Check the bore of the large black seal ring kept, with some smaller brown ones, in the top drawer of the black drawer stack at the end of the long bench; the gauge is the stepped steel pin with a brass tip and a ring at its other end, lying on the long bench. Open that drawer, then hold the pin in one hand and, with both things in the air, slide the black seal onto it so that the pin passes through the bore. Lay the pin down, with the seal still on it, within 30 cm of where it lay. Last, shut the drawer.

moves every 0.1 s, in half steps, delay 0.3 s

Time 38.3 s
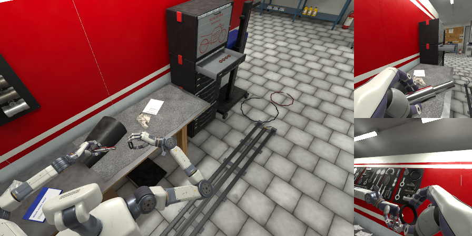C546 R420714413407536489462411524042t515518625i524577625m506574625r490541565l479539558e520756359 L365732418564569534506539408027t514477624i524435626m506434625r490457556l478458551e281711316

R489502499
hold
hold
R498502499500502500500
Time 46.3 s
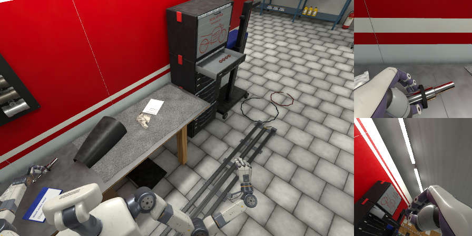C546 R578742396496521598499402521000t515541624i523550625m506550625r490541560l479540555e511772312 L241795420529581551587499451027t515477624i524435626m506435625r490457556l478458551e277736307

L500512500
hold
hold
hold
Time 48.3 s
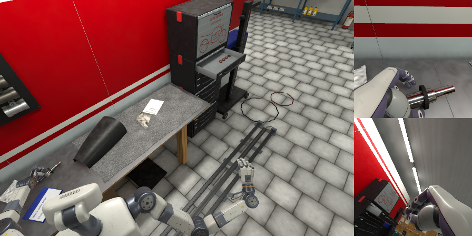C546 R580742396498522598500402522000t515541624i523550625m506550625r490541560l479541554e511772314 L241800420529581552587500452057t515489625i523418626m506417625r490459564l479461558e279741309

L500406500
L500402500
L500406500
L501438498
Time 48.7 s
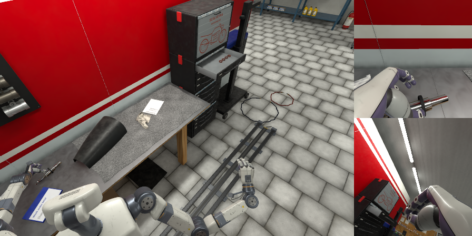C546 R580742396498521598500402521000t515541624i523550625m506550625r490541560l479541554e511772314 L241785420529581552588500452057t515489625i523418626m506417625r490460566l479461560e276733306

hold
hold
hold
hold
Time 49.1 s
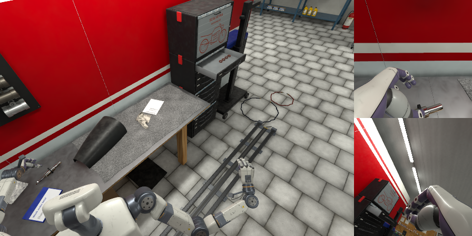C546 R580742396498521598500402521000t515541624i523550625m506550625r490541560l479541554e511772314 L242770419529581552588500452057t515489625i523418626m506417625r490460566l479461560e274725303

hold
B500497502
B501492504
B503485508
B505479511
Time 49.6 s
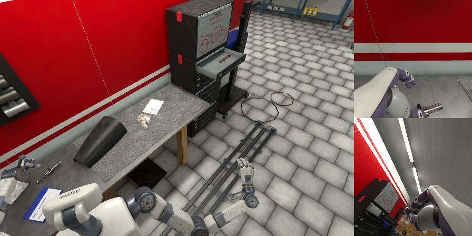C546 R580742396498521598500402521000t515541624i523550625m506550625r490541560l479541554e511772314 L241770419529581552587500452057t515489625i523418626m506417625r490460566l479461560e274725303

R502504505500500500500 B505474514
B505469517
R503500499 B507463520
B507457523
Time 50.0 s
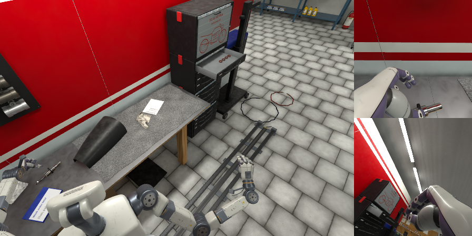C546 R581742403496521598499402521000t515541624i523550625m506550625r490541560l479541554e514772320 L243770420528581552588500453057t515489625i523418626m506417625r490460566l479461560e278725304

B507452526
B507447528
B506443530
B505439532
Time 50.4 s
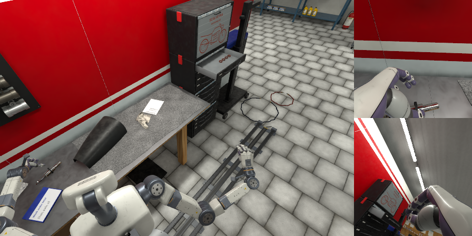C546 R585742423491521597498402521000t515541624i523550625m506550625r490541560l479541554e524772337 L246770420525581554591500459057t515489625i523418626m506417625r490460566l479461560e289725308

B504435534
B503432535
B501429536
L501500503 B499427537
